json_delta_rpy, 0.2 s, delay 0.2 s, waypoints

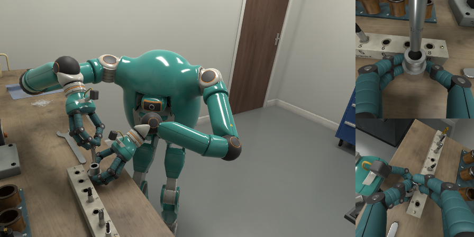R 581 -55 142, 42 52 -75, 90 -35 26, 6, tips 0 -13 145, 12 5 144, -12 15 147. L 582 -56 27, 63 -56 -54, -66 -75 0, 33, tips 0 25 145, 12 -25 146, -12 -26 146. Camera 1144 271 539, -89 -14 -44, -19 98 8

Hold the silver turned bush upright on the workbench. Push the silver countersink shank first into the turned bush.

{"right": {"position": {"x": 1.3, "y": -0.2, "z": -10.7}, "rotation": {"roll": -1.4, "pitch": -1.6, "yaw": 0.0}, "grip": 0.00, "thumb": {"thumb_x": 0.0, "thumb_y": 7.5, "thumb_z": -2.9}, "index": {"index_x": 0.0, "index_y": -1.0, "index_z": 0.0}, "middle": {"middle_x": 0.0, "middle_y": -11.1, "middle_z": -4.0}}, "left": {"position": {"x": -0.3, "y": 0.1, "z": 0.6}, "grip": 0.15, "thumb": {"thumb_x": 0.0, "thumb_y": -8.8, "thumb_z": -2.5}, "index": {"index_x": 0.0, "index_y": 6.0, "index_z": -1.9}, "middle": {"middle_x": 0.0, "middle_y": 8.6, "middle_z": -2.0}}}
